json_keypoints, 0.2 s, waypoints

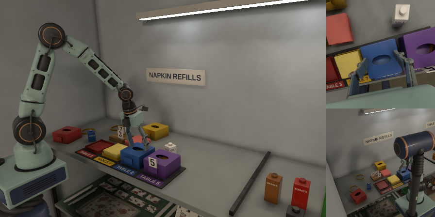R 430 -188 95, 21 0 -98, 0 -100 0, 88. Base. Camera -323 -917 562, 77 58 -27, 60 -80 -3
{"arm": {"points": [404.5, -188.0, 211.9, 429.6, -134.0, 94.6, 429.7, -242.1, 94.6]}, "base": [0.0, 0.0, 0.000]}

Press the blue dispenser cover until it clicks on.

{"arm": {"points": [404.5, -188.1, 203.9, 429.5, -134.0, 86.6, 429.7, -242.1, 86.5]}, "base": [0.0, -0.3, 0.000]}
